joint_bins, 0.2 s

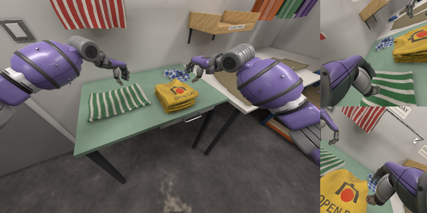R joints 90 41 -44 93 53 -55 14, 677 -156 978, 34 16 -93, 84 39 38, 44, tips 15 17 124, 21 76 125, 4 76 125, -13 77 121. L joints 110 42 -71 77 73 -58 9, 682 191 947, 8 -3 -100, -90 42 -9, 29, tips 15 -25 124, 21 -69 125, 4 -69 125, -12 -69 122. Torso joints 367. Base. Head 0 45. Camera 185 0 1249, 71 0 -71, 0 -100 0

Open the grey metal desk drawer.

128 127 128 127 128 128 127 116 128 128 128 128 128 128 128 128 128 128 128 128 128 127 128 126 128 128 127 77 128 128 128 128 128 128 128 128 128 128 128 128 128 115 129 118 128 128
